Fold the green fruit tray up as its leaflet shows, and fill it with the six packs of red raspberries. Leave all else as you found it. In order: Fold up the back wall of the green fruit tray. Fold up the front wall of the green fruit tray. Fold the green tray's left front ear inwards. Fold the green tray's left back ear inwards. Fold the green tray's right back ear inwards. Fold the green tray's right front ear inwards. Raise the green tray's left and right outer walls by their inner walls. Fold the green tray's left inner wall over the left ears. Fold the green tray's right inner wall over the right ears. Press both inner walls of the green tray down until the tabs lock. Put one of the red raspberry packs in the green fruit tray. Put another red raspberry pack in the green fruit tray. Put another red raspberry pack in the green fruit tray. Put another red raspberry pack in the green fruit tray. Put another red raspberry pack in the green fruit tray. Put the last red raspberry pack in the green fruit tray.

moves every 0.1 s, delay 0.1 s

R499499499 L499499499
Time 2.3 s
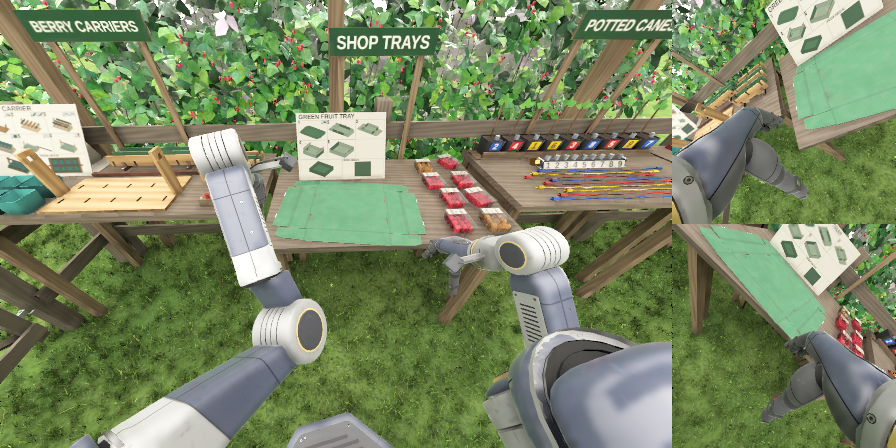C543 R564619335500600500477500597096t515488623i521606624m504606625r487607622l472604602e593621259 L451592362500600500523500403096t515512623i521394624m504394625r487393622l472396602e480594288 E487543

hold
L497496500502500500500
L493491502504500500500e493501504
L489485504506500500500e487501507
L486480505508500501500e484501508
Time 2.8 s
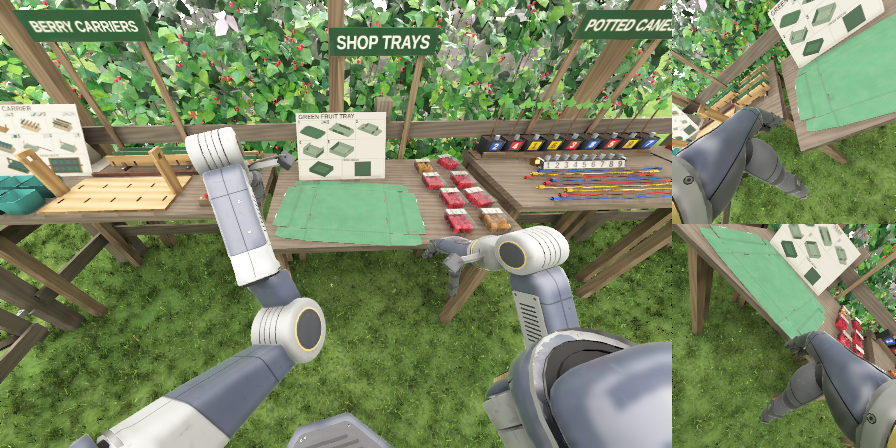C543 R564619335500600500478500597096t515488623i521606624m504606625r487607622l472604602e593621259 L449590363500600502523502403096t515512623i521394624m504394625r487393622l472396602e479594289 E487543

L482475506510500501500e480501509
L480471506511500502500e475502510
L479467505513501502500e470501511
L478464504514502503500e466502510
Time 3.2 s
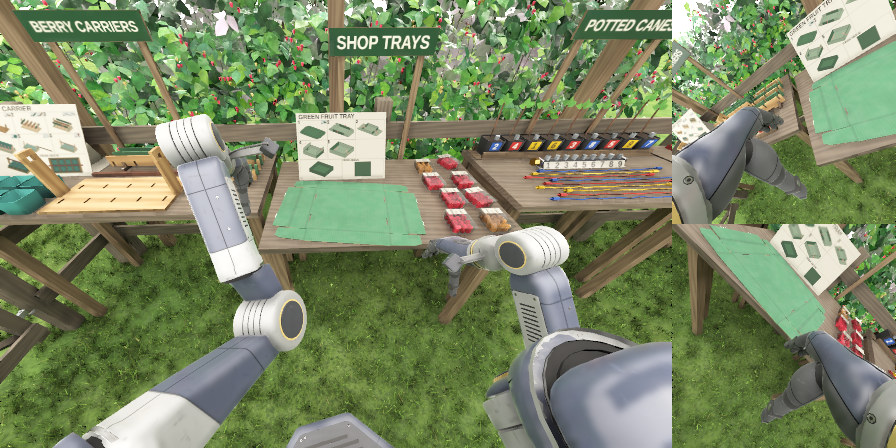C543 R564619335500600500477500597096t515488623i521606624m504606625r487607622l472604602e593621259 L441577367497598519522519404096t515512623i521394624m504394625r487393622l472396602e466594294 E487543

L478462502515503504500e462501510
L480461499515504505500e458501508
L483462496514505506500e455500505
L486465493513506507500e452499502
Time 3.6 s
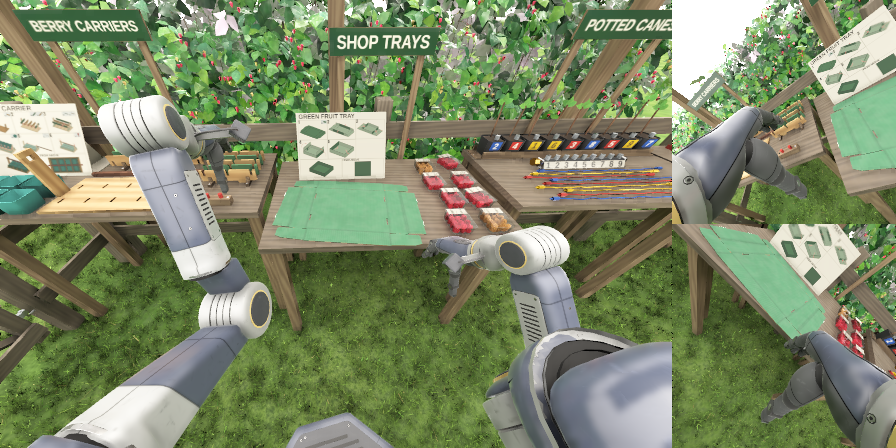C543 R564619335500600500478500597096t515488623i521606624m504606625r487607622l472604602e593621259 L433562369492592538516539409096t515512623i521394624m504394625r487393622l472396602e453594297 E487543

L490470491511507508500e449500498
L494477489509508509500e448499494
L497485487507510509500e448499489
L501496485503511509500e448498485
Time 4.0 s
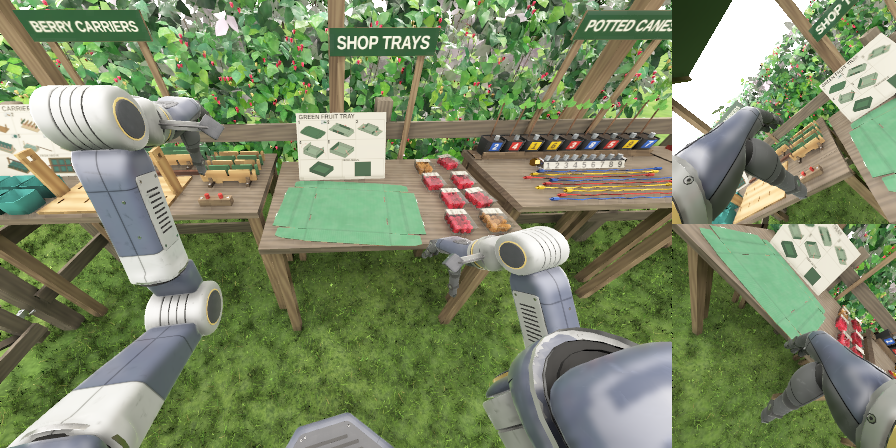C543 R564619335500600500477500597096t515488623i521606624m504606625r487607622l472604602e593621259 L429548366485582555498556417096t515512623i521394624m504394625r487393622l472396602e425594295 E487543

L503506483500511509500e448498480
L504516482497511508500e450498475
L504525481493511507500e454497472
L503533479490511506500e458497469
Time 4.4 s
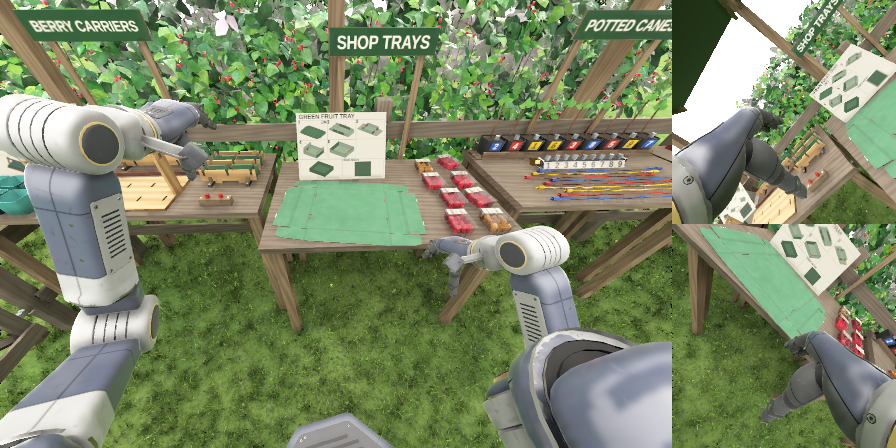C543 R564619335500600500477500597096t515488623i521606624m504606625r487607622l472604602e593621259 L430552359483581556477552418096t515512623i521394624m504394625r487393622l472396602e403593284 E487543

L502540476487510504500e461497467
L501544473485509502500e465497465
L500545471484508500500e470496465
L499544469484507498500e474496464
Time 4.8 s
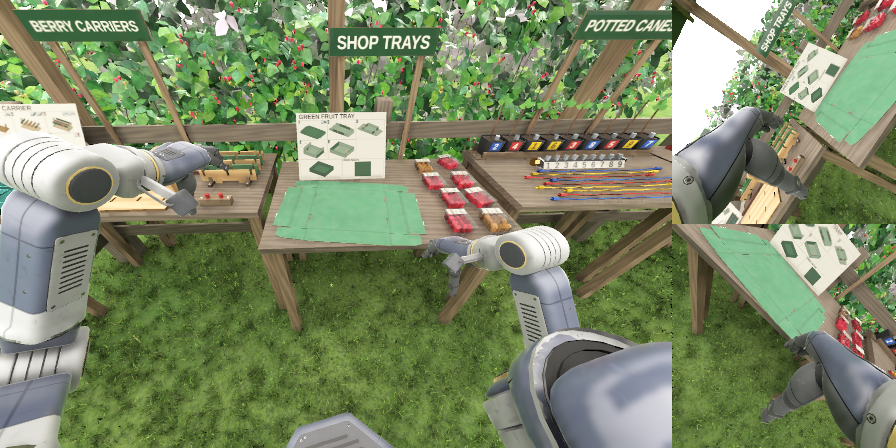C543 R564619335500600500477500597096t515488623i521606624m504606625r487607622l472604602e593621259 L431571348485590541462534414096t515512623i521394624m504394625r487393622l472396602e388591269 E487543

L499542468484505497500e478497466
L500538467484504496500e483496469
L500534468485503496500e486496472
L500529471486502496500e489497475
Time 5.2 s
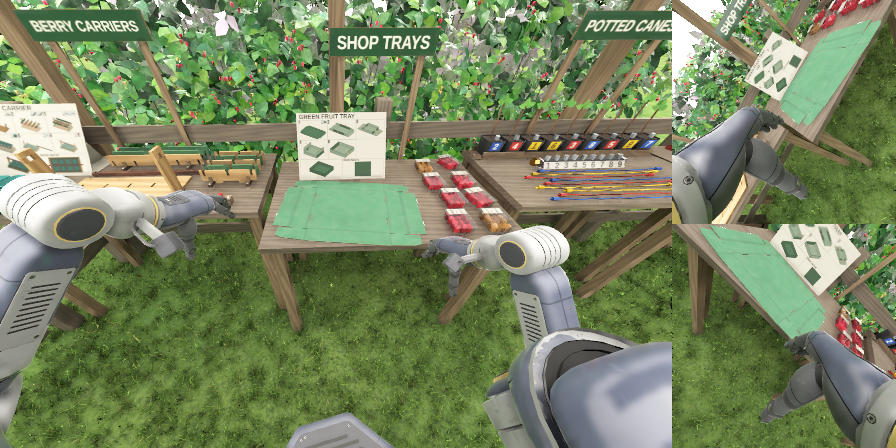C543 R564619335500600500477500597096t515488623i521606624m504606625r487607622l472604602e593621260 L431588335491597522457516411096t515512623i521394624m504394625r487393622l472396602e381590257 E487543

L501524474488502495500e492498479
L501518478491501496500e494498482
L501513483493501497500e496498487
L501508488495501498500e498498493
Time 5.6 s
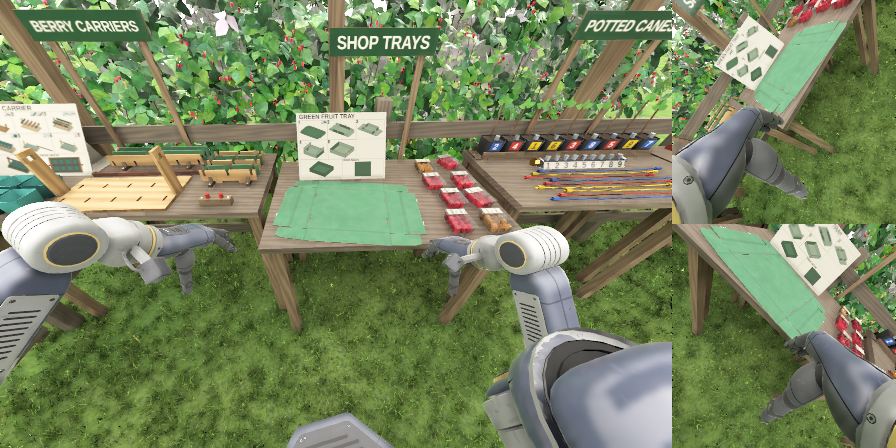C543 R564619335500600500477500597096t515488623i521606624m504606625r487607622l472604602e593621260 L432600322498600504455502411096t515512623i521394624m504394625r487393622l472396602e377589246 E487543

L501504494497500499500e499499498
Le499500500
L500499499
hold
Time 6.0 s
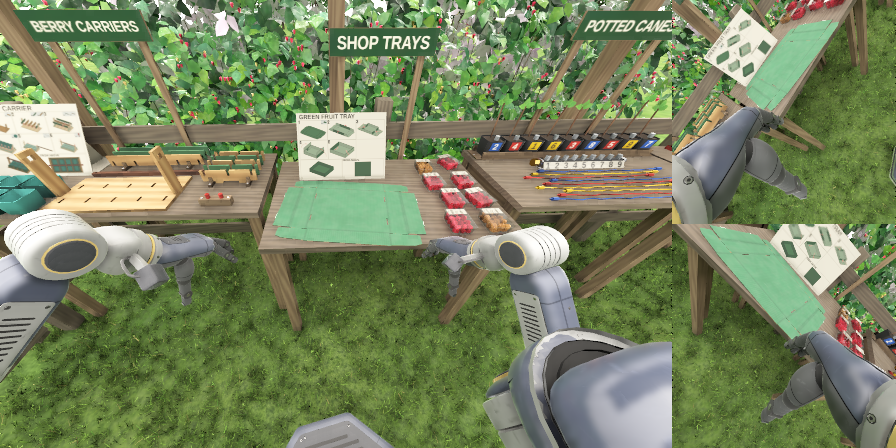C543 R564619335500600500478500597096t515488623i521606624m504606625r487607622l472604602e593621260 L432602319500600500455500411096t515512623i521394624m504394625r487393622l472396602e376589245 E487543

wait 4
L500499498
hold
hold
hold
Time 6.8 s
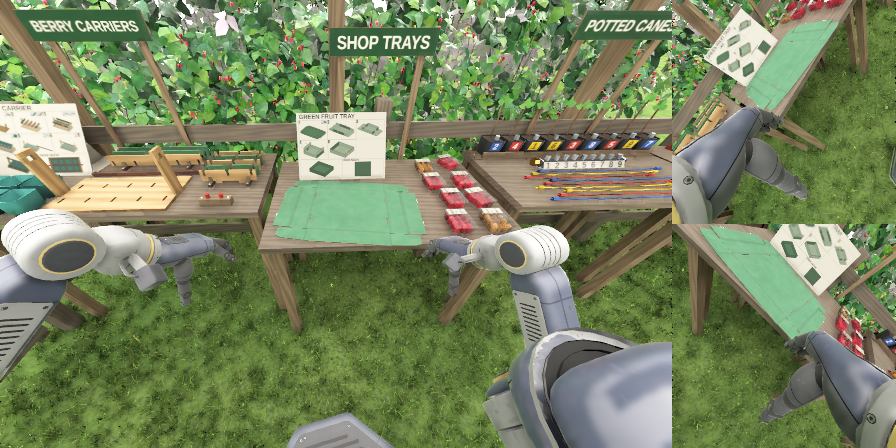C543 R564619335500600500477500597096t515488623i521606624m504606625r487607622l472604602e593621260 L432601319500600500455500411096t515512623i521394624m504394625r487393622l472396602e376589245 E487543

B501500499
B507499497
B515499493
B524498488
L500501503 B532497483
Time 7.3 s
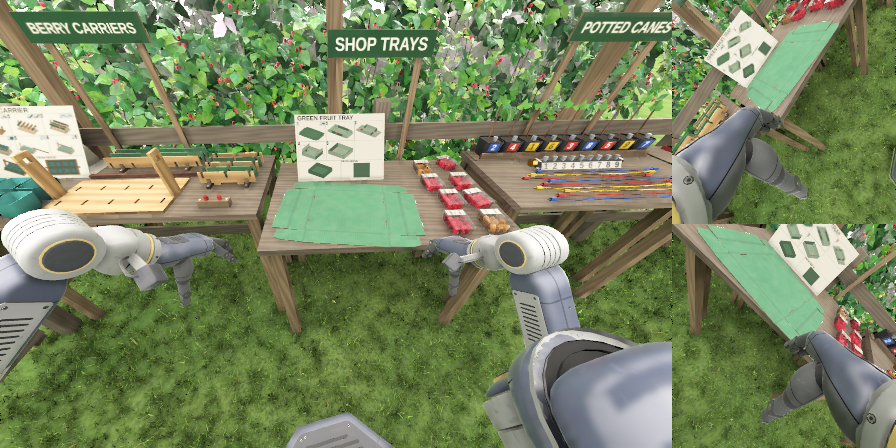C543 R564618336500600500478500597096t515488623i521606624m504606625r487607622l472604602e593621261 L432601320500600500455500411096t515512623i521394624m504394625r487393622l472396602e376589246 E487543

B540495479
B546495476
B551494474
B555494472
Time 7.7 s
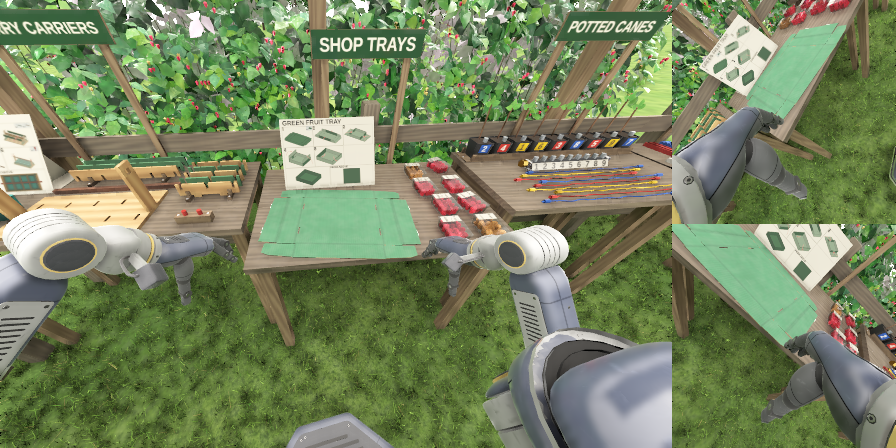C543 R564618335500600500477500597096t515488623i521606624m504606625r487607622l472604602e593621260 L432601320500600500455500411096t515512623i521394624m504394625r487393622l472396602e376589246 E487543

B558493471
B559493470
R501500499 B560493469
B559493470
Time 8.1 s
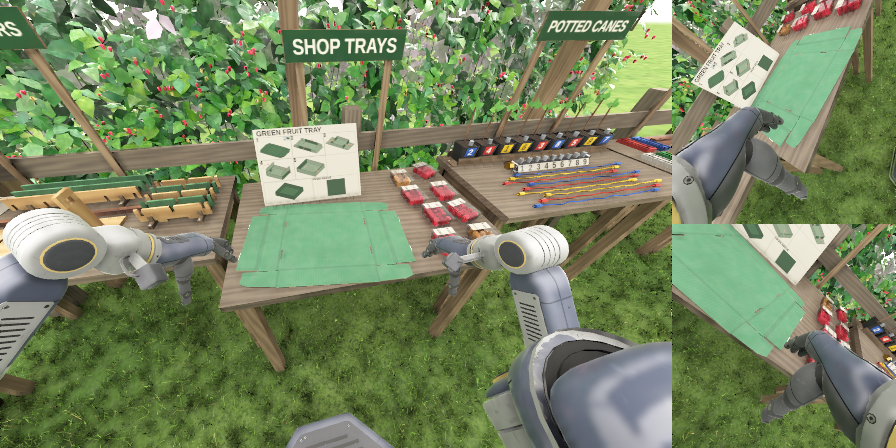C543 R564619335500600500477500597096t515488623i521606624m504606625r487607622l472604602e594621260 L432602319500600500455500411096t515512623i521394624m504394625r487393622l472396602e377589245 E487543

B556494471
B552494473
B547495476
B541495479
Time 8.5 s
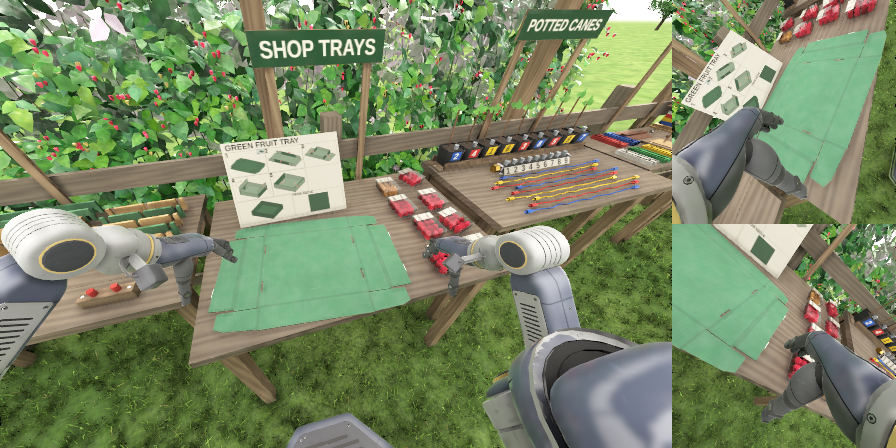C543 R564619334500600500477500597096t515488623i521606624m504606625r487607622l472604602e593621261 L432602319500600500455499411096t515512623i521394624m504394625r487393622l472396602e376589248 E487543

B534496482
B527497486
B518499491
B509500495
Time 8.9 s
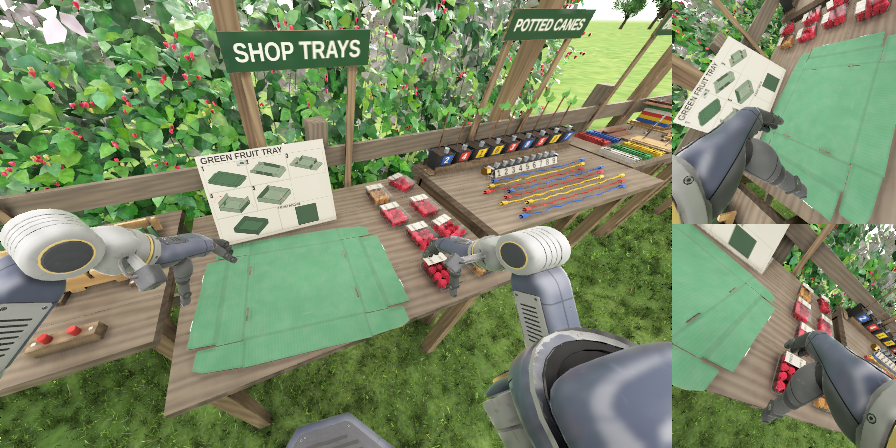C543 R564619334500600499477500597096t515488623i521606624m504606625r487607622l472604602e593621258 L432601319500600499455499411096t515512623i521394624m504394625r487393622l472396602e376589244 E487543

hold
hold
hold
hold
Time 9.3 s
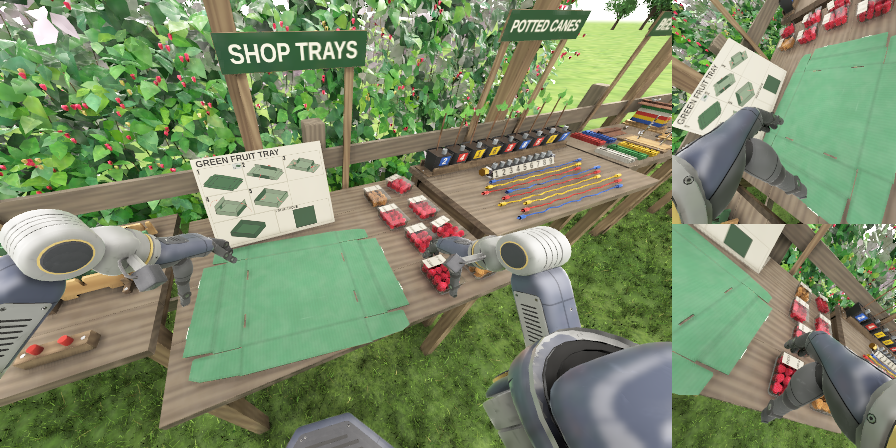C543 R564618335500600500478500597096t515488623i521606624m504606625r487607622l472604602e593621260 L432601319500600500455500411096t515512623i521394624m504394625r487393622l472396602e376589245 E487543

hold
hold
hold
hold
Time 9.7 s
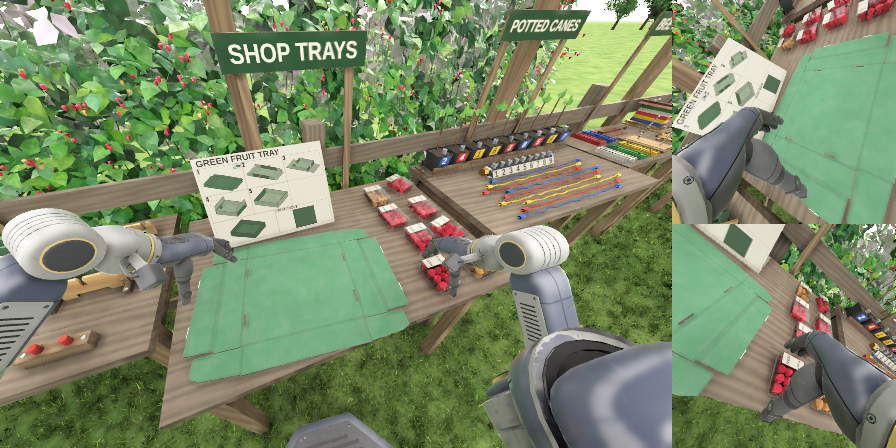C543 R564619335500600500477500597096t515488623i521606624m504606625r487607622l472604602e593621259 L432602319500600500455499411096t515512623i521394624m504394625r487393622l472396602e376589245 E487543

E506505
E519516
E530526
E529524
